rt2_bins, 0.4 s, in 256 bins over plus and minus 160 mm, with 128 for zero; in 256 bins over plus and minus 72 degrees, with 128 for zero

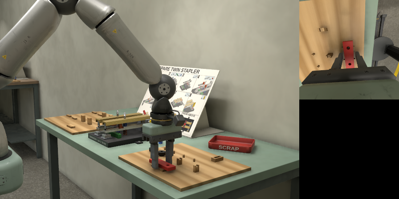R 480 -272 26, 0 0 -100, -100 0 0, 40. Base. Camera -118 -1070 373, 56 81 -16, 82 -57 0

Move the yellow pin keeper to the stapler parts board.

0 129 131 143 128 128 128 170 128 128 128
